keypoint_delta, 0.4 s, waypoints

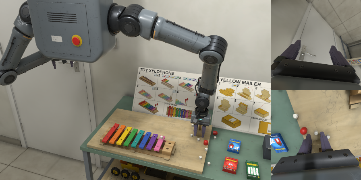R 320 879 1175, 0 100 0, -93 0 36, 30. L -476 631 1595, -12 88 46, -97 0 -23, 94. Base. Camera 944, -1 46 89, 100 3 0

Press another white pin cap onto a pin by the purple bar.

R500525501501500499501500499 L500500500 B500500500
